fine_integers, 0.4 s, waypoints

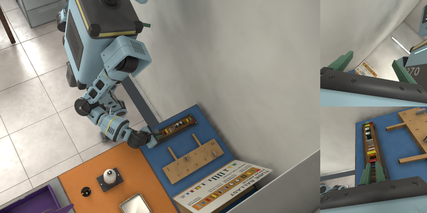R 142 -513 846, 76 12 -64, 16 -99 0, 12. L 253 93 1030, 45 -75 49, -83 -14 54, 110. Base. Camera -294 -1039 2464, 28 37 -88, 92 -38 13
14155,-51339,84557,-27764,-2320,-13011,1175,25307,9340,103014,11323,-2055,12940,11000,0,0,0

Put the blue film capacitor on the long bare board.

14138,-51348,84212,-27772,-2296,-12994,0,25321,9344,103038,11321,-2054,12940,11000,-7,0,4
